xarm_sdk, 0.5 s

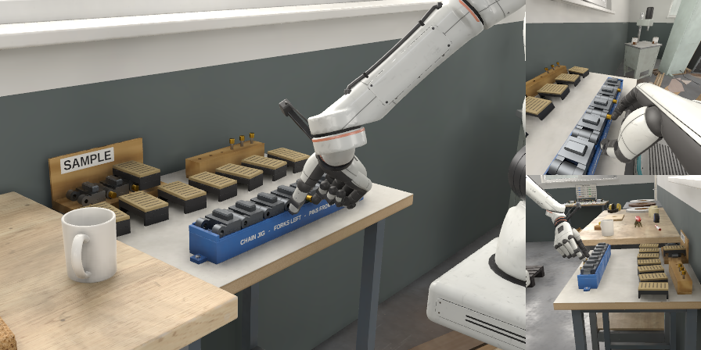R 476 158 64, 55 -1 -84, -1 -100 0, 31, tips 21 30 177, 22 102 178, 9 62 105, -14 57 94, -31 55 84. Base. Camera -287 1168 538, 63 -71 -32, -75 -66 2
arm.set_servo_cartesian([475.9, 157.6, 64.2, 179.7, -33.2, -0.4])
arm.set_gripper_position(192)
arm.move_thumb(21.2, 29.7, 176.6)
arm.move_index(21.6, 102.1, 178.4)
arm.move_middle(8.8, 61.6, 104.8)
arm.move_ring(-13.9, 56.6, 93.5)
arm.move_little(-30.5, 55.2, 84.4)
base.move(0.0, 0.0, 0.0)

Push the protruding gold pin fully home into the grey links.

arm.set_servo_cartesian([478.2, 158.9, 63.9, 179.8, -33.5, 1.1])
arm.set_gripper_position(209)
arm.move_thumb(21.8, 29.8, 176.6)
arm.move_index(22.6, 108.5, 179.5)
arm.move_middle(8.3, 62.2, 104.5)
arm.move_ring(-14.0, 57.3, 93.2)
arm.move_little(-29.6, 55.9, 83.8)
base.move(-0.9, 0.1, 0.0)
